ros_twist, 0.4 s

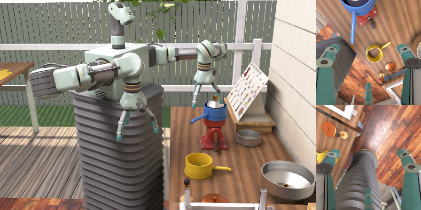R 341 -328 349, 0 0 -100, -90 -44 0, 142, tips 0 -81 147, 70 41 147, -70 41 147. L 404 135 324, 0 1 -100, 91 41 0, 142, tips 0 81 146, 70 -41 147, -70 -40 147. Base. Camera 986 -1193 861, -50 79 -36, 85 53 -1

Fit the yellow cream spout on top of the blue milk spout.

right_twist: {linear: {x: 0.000, y: -0.001, z: 0.000}, angular: {x: 0.00, y: 0.00, z: 0.00}}
right_gripper: {position: 0.142}
right_thumb: {thumb_x: 0.000, thumb_y: 0.000, thumb_z: 0.000}
right_index: {index_x: 0.000, index_y: 0.000, index_z: 0.000}
right_middle: {middle_x: 0.000, middle_y: 0.000, middle_z: 0.000}
left_twist: {linear: {x: 0.050, y: -0.149, z: -0.178}, angular: {x: -0.02, y: 0.01, z: -0.72}}
left_gripper: {position: 0.142}
left_thumb: {thumb_x: 0.000, thumb_y: 0.000, thumb_z: 0.000}
left_index: {index_x: 0.000, index_y: 0.000, index_z: 0.000}
left_middle: {middle_x: 0.000, middle_y: 0.000, middle_z: 0.000}
cmd_vel: {linear: {x: 0.000, y: 0.000}, angular: {z: 0.000}}
